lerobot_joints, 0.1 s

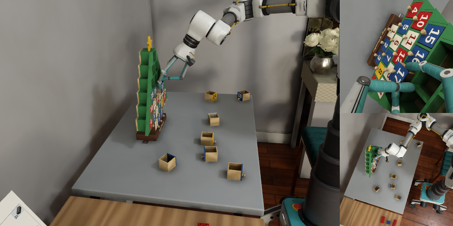R joints 84 39 -94 111 50 -79 83, 688 -120 199, 52 -4 -85, 85 -8 53, 44, tips 0 30 179, 25 12 202, -25 13 201. Torso joints 387. Camera 515 977 653, 12 -88 -47, -99 -12 -5
{"j1.pos": 83.8, "j2.pos": 39.1, "j3.pos": -93.7, "j4.pos": 111.3, "j5.pos": 49.7, "j6.pos": -78.6, "j7.pos": 83.1, "grip.pos": 25, "thumb_x.pos": 0.0, "thumb_y.pos": 29.7, "thumb_z.pos": 179.4, "index_x.pos": 25.1, "index_y.pos": 11.6, "index_z.pos": 201.6, "middle_x.pos": -25.2, "middle_y.pos": 12.6, "middle_z.pos": 201.5, "t1.pos": 387.1}

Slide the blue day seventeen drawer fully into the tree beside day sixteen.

{"j1.pos": 83.8, "j2.pos": 39.1, "j3.pos": -93.6, "j4.pos": 111.3, "j5.pos": 49.8, "j6.pos": -78.4, "j7.pos": 83.0, "grip.pos": 17, "thumb_x.pos": 0.0, "thumb_y.pos": 29.4, "thumb_z.pos": 179.6, "index_x.pos": 16.4, "index_y.pos": 10.2, "index_z.pos": 199.6, "middle_x.pos": -17.2, "middle_y.pos": 10.4, "middle_z.pos": 199.6, "t1.pos": 387.1}
